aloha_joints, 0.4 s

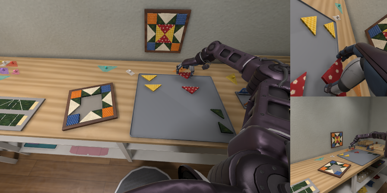R joints 85 63 -98 59 125 -54 -57, 557 -402 69, 0 0 -100, 77 64 0, 65, tips 13 1 104, 20 78 105, 5 79 105, -8 34 53, -18 33 48. Torso joints 624. Base. Head -17 52. Camera 123 -26 518, 59 -18 -78, -29 -96 0
[1.487, 1.095, -1.704, 1.027, 2.184, -0.946, -0.994, 0.81, 0.013, 0.001, 0.104, 0.020, 0.078, 0.105, 0.005, 0.079, 0.105, -0.008, 0.034, 0.053, -0.018, 0.033, 0.048, 0.624, 0.000, 0.000, 0.000, -0.299, 0.900]

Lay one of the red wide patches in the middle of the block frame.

[1.552, 1.073, -1.747, 1.341, 1.994, -0.827, -0.667, 0.63, 0.013, 0.004, 0.104, 0.020, 0.078, 0.106, 0.006, 0.077, 0.105, -0.008, 0.034, 0.053, -0.017, 0.033, 0.048, 0.624, 0.000, 0.000, 0.000, -0.299, 0.900]
